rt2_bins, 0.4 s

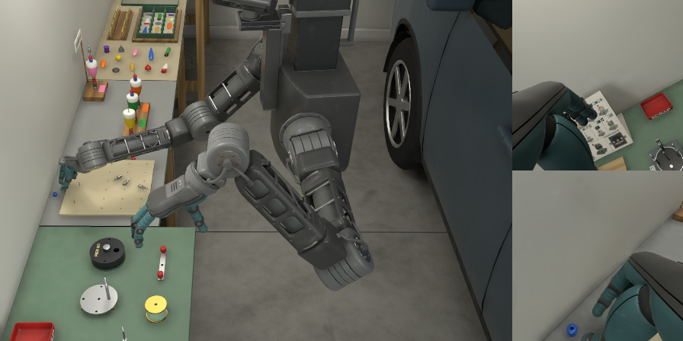R 725 -209 44, 43 10 -89, 23 -97 0, 11, tips 15 28 125, 15 65 125, 6 44 75, -10 40 66. L 382 529 552, 0 0 -100, -100 0 0, 96, tips 15 12 123, 21 -106 124, 4 -106 125, -13 -107 122. Base. Camera 375 1339 1389, -14 -75 -65, -99 15 4

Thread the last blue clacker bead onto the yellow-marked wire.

0 138 129 121 128 128 128 225 128 128 128 128 128 128 128 128 128 128 128 128 128 128 128 128 128 128 0 128 128 128 128 128 128 128 128 128 128 128 128 128 128 128
